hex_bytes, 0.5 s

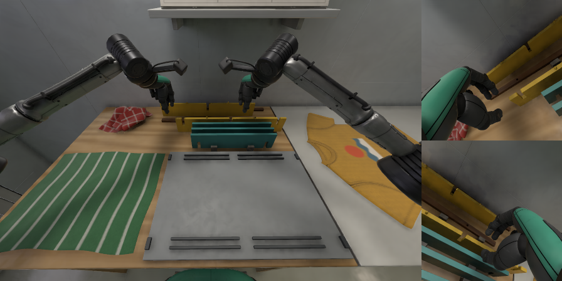R 119 269 442, -1 100 8, 1 -8 100, 26, tips 15 27 124, 24 67 125, 6 67 125, -10 40 66, -21 39 60. L -154 272 441, 0 100 6, -2 6 -100, 25, tips 15 -27 124, 24 -67 126, 6 -67 125, -10 -40 66, -22 -39 59. Base. Head 0 31. Camera 1198, 0 71 70, 100 0 0

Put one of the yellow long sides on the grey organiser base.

832CCFA15800800800BB18008008008008008008008008008008008008008008007CD327A118098017F4BB7800800800800800800800800800800800800800800800800800800800800
